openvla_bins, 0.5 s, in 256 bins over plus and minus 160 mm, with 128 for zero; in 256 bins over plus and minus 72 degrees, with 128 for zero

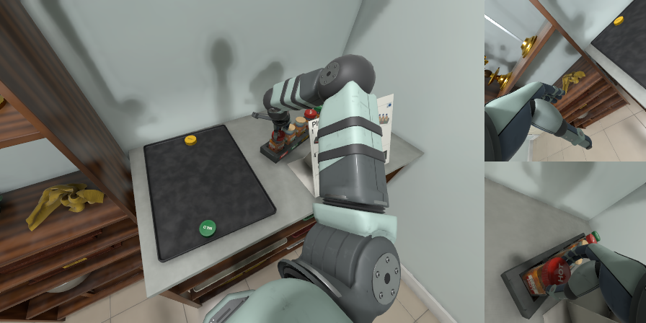R 156 -119 798, 0 67 75, 52 -64 57, 49, tips 13 8 105, 20 70 105, 5 70 105, -8 34 51. L -383 185 262, 0 66 75, 62 59 -51, 81, tips 13 10 103, 18 -89 104, 3 -89 105, -11 -90 102. Base. Head -39 49. Camera 640, 0 -66 -75

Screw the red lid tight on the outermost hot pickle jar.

129 129 128 127 177 182 109 128 128 128 128 128 128 128 128 128 128 128 126 127 128 128 128 128 128 255 128 128 128 128 128 128 128 128 128 128 128 128 128 128 128 128 128
